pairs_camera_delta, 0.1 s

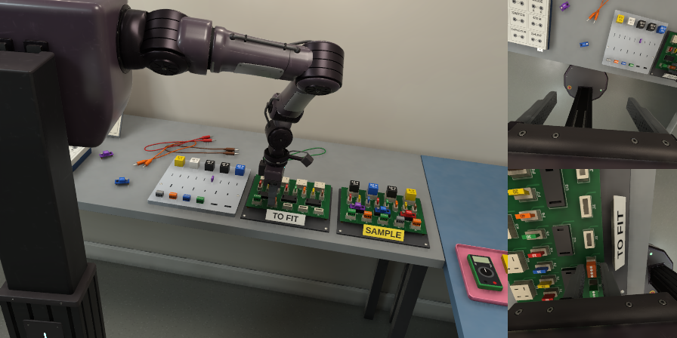R 54 83 1388, -6 85 52, -18 51 -84, 24. L -333 -266 1176, -6 85 52, 100 8 -1, 110. Base. Camera 824, 6 -85 -52

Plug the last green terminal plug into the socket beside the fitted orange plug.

R: position x=+0 y=-1 z=+0 rotation rx=-0.1 ry=+0.0 rz=+0.0 | L: position x=+0 y=+0 z=+0 | base forward=+0 left=+0 turn_left=+0.0
